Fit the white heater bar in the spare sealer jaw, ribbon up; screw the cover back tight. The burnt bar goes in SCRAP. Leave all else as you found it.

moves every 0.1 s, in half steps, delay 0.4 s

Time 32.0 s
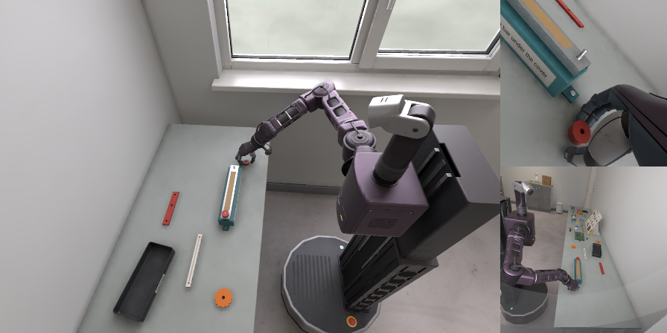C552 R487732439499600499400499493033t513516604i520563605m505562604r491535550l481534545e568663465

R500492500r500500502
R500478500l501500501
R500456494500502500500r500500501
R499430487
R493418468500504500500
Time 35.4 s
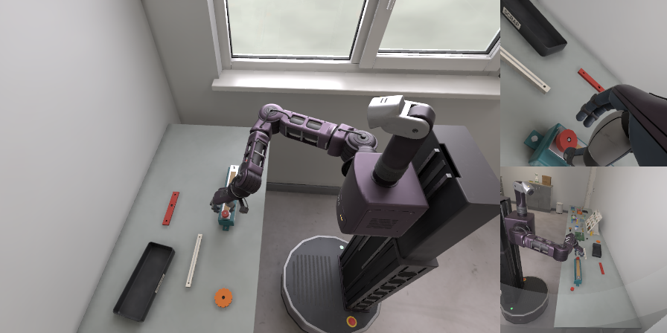C552 R468713366500600500401500513035t513516604i520563605m506564605r491534555l482532550e513660428

hold
Rt500504500i500496500m500495500
hold
Rt500504500m500495500
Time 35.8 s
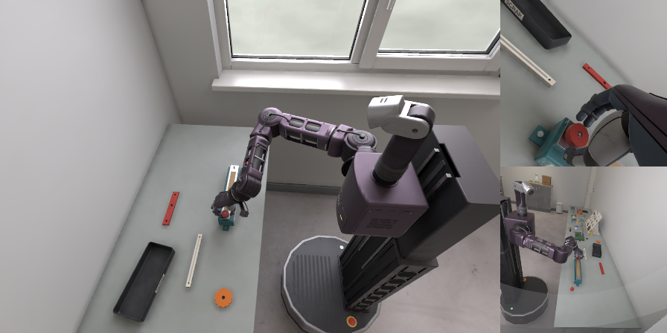C552 R468718366500600500401500513035t513516604i520563605m506564605r491534555l482532550e513663428

Rt500504500i500496500m500495500
Rt500499500i500496500m500495500
Rt500498500i500496500m500495500
Ri500496500m500499500
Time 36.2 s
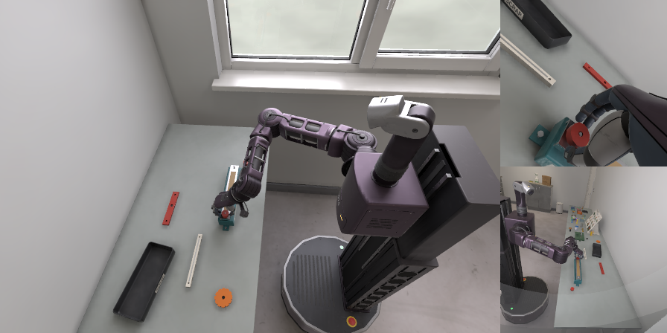C552 R468718367500600500401500513028t513519604i520560605m506559605r491534555l482532550e513663428

Ri500496500
Rt500506499i500499499m500496498
Rt501517496i499494498m499491496r500500498l501501498
Rt502522494i498491497m499489496
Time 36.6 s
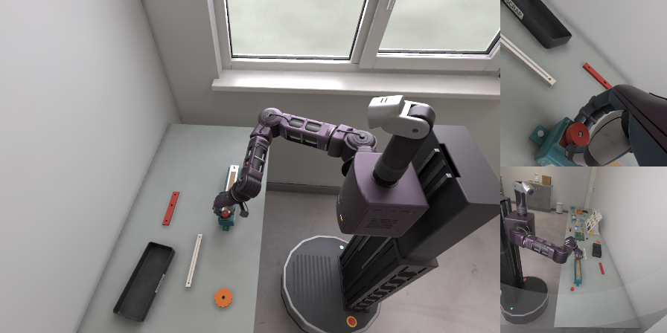C552 R468718367500600500401500513025t513518604i520556605m506555606r491534555l482532550e513663428

Rm499489496r500500498
R501498499500494500500i499490497m500488496r500500498l500500498
R501498499500464500500t501520494r500500498
R501498499500438500500t501519494r500500498l500500498
R501498499501446501500t500519494m499489495r500500498l501500498
Rt501522493i498490497m499488495r500500498
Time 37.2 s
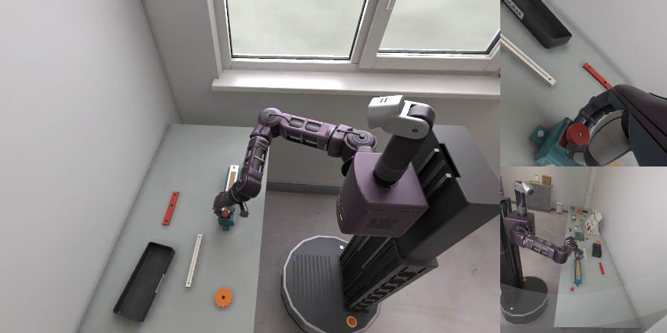C552 R468718366500600500401500513021t513521604i519555605m505554605r491534553l482533548e513663428

Rt501525491i498488496m499487494r500500498l500501498
Rt500519494i498491497m499490496r500501498l500500498
Rr500501498
Rr500501498l500501499
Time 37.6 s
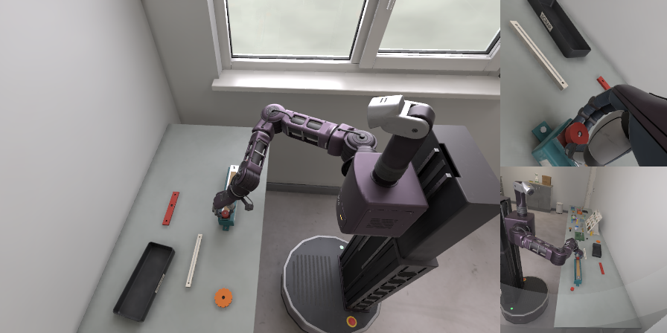C552 R468718367500600500402500482021t514521604i520554605m506554605r492534551l482533546e517662433

Rl500501499
hold
R503498497500484500500
R503498497500456500500
R501498499500434500500
R501500499500424500500
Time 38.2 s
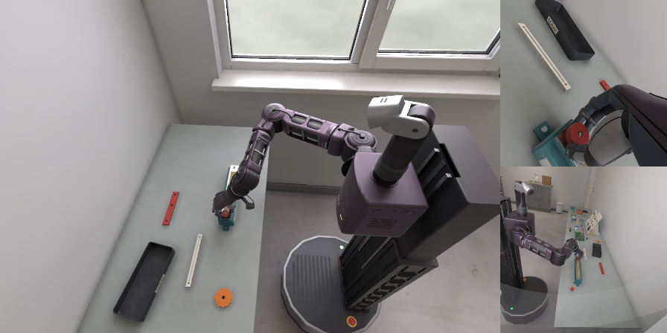C552 R468718367500600500402500482021t513521604i519555605m505554605r492535548l482535543e517662433

R501498499500438500500t500510498i500495499m500495498
R501498499500466500500t499500500i500499500m500499500
R501498499500488500500t500498500i500502500m500502500
Rt500496500i500504500m500504500
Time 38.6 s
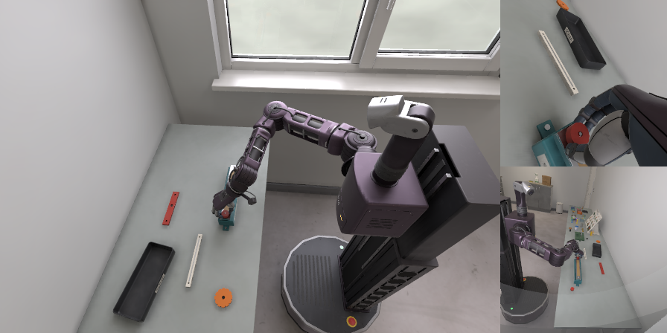C552 R468718366500600500412500453021t513521604i519555605m505554605r492535548l482535543e519661437

Rt500496500i500505500m500505500
hold
Rt500499500i500502500m500504500r500500502l500499502
Ri500501500r500499503l500499504
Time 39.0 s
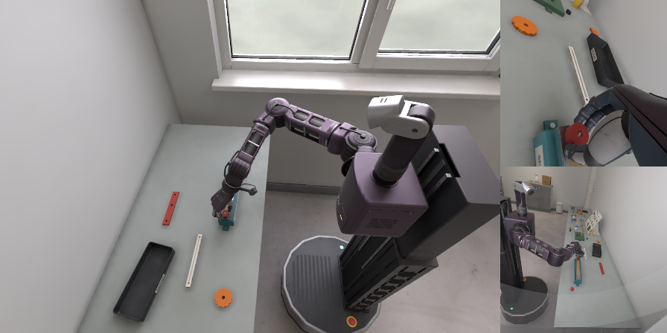C552 R468718367500600500424500435025t513519604i520557605m505556605r492535548l482535543e520660438

R492500497500502500500t499501500e496494496
R473500497500506500500m501501500r500499505e488492487
R462500494500510500500
R459498491500512500500r500500504l500500501
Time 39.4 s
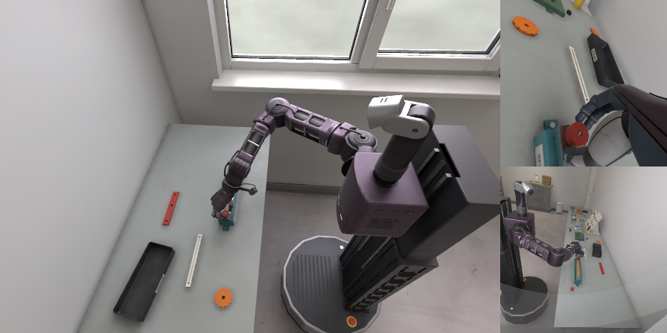C552 R468718367500600500424500435032t513516604i520561605m505560606r492535548l482534544e520660438

R468496483499512501500t501505500r500500502l500500501
R479498473500512503500t502508500l500500501
R493498468501512501500t504508500l500500501
R507498466500512500500l501499502
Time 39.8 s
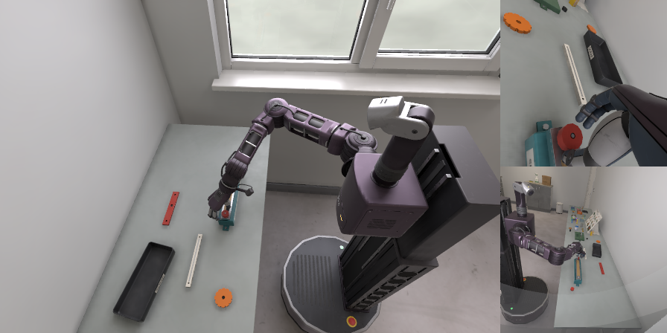C552 R463718366500600500421500438037t511512605i520561605m505561605r492534554l482534547e517659434

R520500474500514500500t506504500
R531500483500514500500t506500500l501500501
R531500499500512500500t504497500
R529500511500512500500t502495500
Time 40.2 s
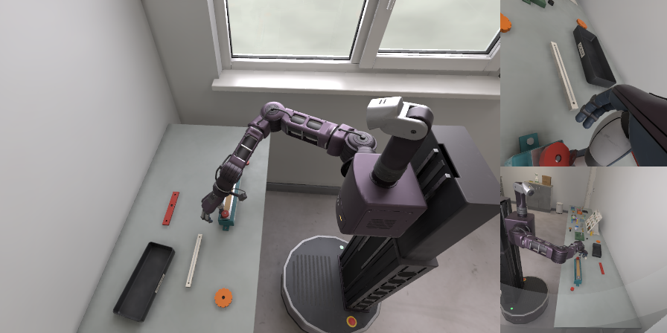C552 R459718362500600500417500445030t509519604i520561605m506562605r492534555l481533548e514659430

R521500524500512500500t500493501
R512500532500512500500t497491501
R498500534501512501500t495490501
R486500532503512500500t492492501
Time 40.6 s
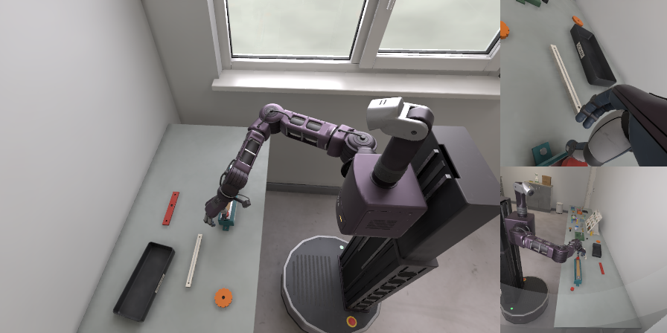C552 R464718360500600500412500452025t516524604i520561605m506562605r492534555l482533549e515660431

R475500523503512500500t490496500
R467500511500512500500t489503500
R466500495500512500500t492507499
R473498482500512500500t497509499
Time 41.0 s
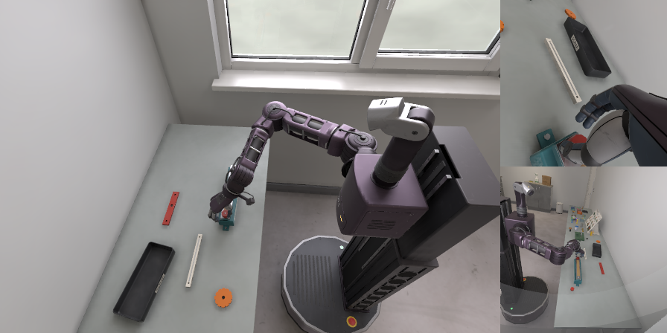C552 R465718366500600500408500460038t520511605i520561605m506562605r492534555l482533549e518661434

R486498472500512500500t500508500
R499498469500512503500t503507500
R511498471500512503500t506504500e490498482
R522498477500512500500t508502501e493494490
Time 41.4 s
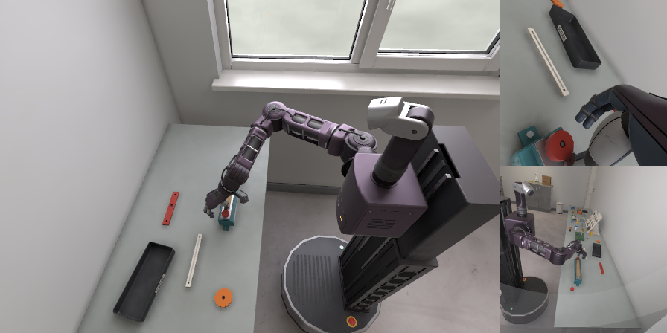C552 R459718367500600500405500468036t506513604i520561605m506562605r492534555l482533549e516661432

R530500489500512500500t509497501
R534502502500512500500t508494502
R530502516500512500500t505490502
R524502527501512499500t501488502
